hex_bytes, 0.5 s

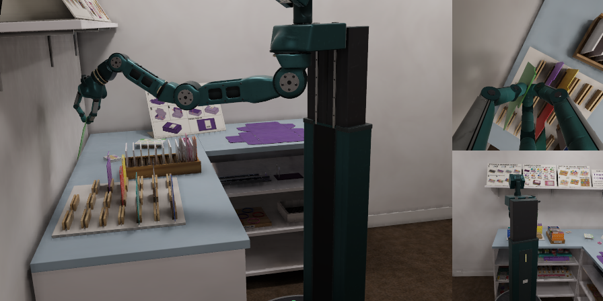R -507 316 1690, -31 94 15, 95 29 12, 0, tips 0 -10 151, 4 2 151, -6 3 151. Base. Camera 603, -1 26 97, 100 4 0

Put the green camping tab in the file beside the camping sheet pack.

CEEB297946AD8047E2CAA800800800800800800800800800800800800
